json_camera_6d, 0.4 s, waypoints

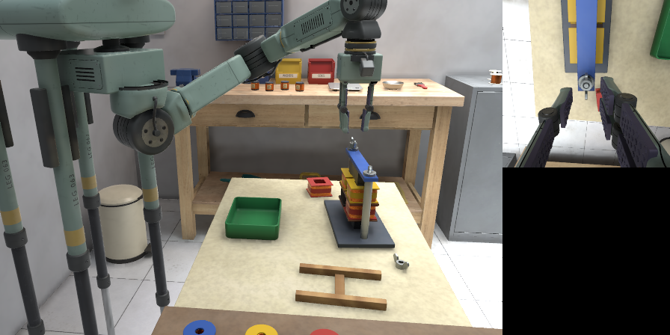R 227 -98 927, 1 94 34, -100 0 3, 32. Base. Camera 429, -1 -94 -33
{"arm": {"position": [0.227, -0.098, 0.927], "rotation": [-0.030, 0.342, -0.939, -0.999, 0.001, 0.032], "gripper": 0.032}, "base": [0.000, 0.000, 0.000]}

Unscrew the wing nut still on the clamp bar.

{"arm": {"position": [0.227, -0.068, 0.937], "rotation": [-0.048, 0.339, -0.940, -0.999, -0.008, 0.048], "gripper": 0.032}, "base": [0.000, 0.000, 0.000]}
